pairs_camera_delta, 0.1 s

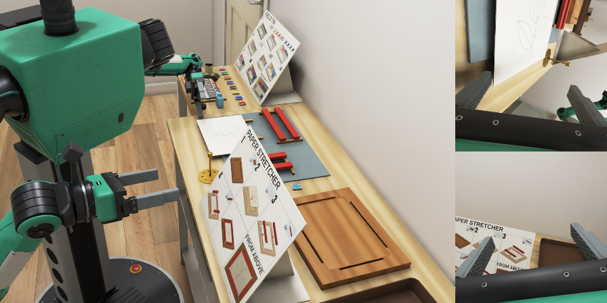R -118 59 849, 90 -17 39, 42 23 -87, 110. L -99 -174 1825, 22 85 -48, 12 -51 -85, 110. Base. Camera 968, 2 -83 -56

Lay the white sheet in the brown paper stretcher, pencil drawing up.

R: position x=+0 y=+0 z=+0 | L: position x=+2 y=+12 z=+5 rotation rx=+0.1 ry=+0.0 rz=+0.1 | base forward=+0 left=+0 turn_left=+0.0
